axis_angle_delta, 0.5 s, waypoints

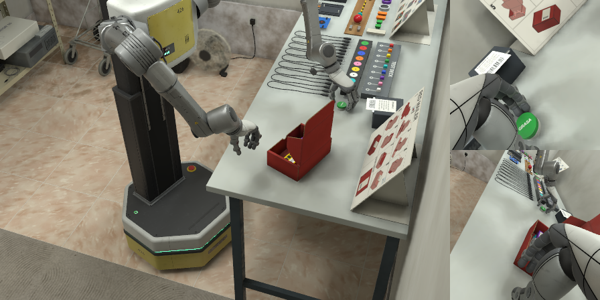R 554 -118 977, 0 0 -100, 1 100 0, 32, tips 15 27 134, 24 74 136, 6 75 135, -11 75 131. L 598 456 841, -1 0 -100, -100 -6 1, 56, tips 13 -15 134, 25 -87 135, 7 -87 135, -11 -88 132. Base. Camera 1483 -1186 2240, -51 54 -67, 75 66 -4

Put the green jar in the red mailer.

right position: 0.0 0.0 0.0; rotation: 0.99 0.12 0.01 0.1; gripper: 3.2; thumb: 0.0 0.0 0.0; index: 0.0 0.0 0.0
left position: -0.1 0.1 0.1; rotation: 0.48 -0.84 0.26 0.1; gripper: 4.6; thumb: 0.1 -0.6 0.0; index: 0.0 0.4 0.0; middle: 0.0 0.5 0.0; ring: 0.0 0.4 0.0
base: 0.0 0.0 0.0
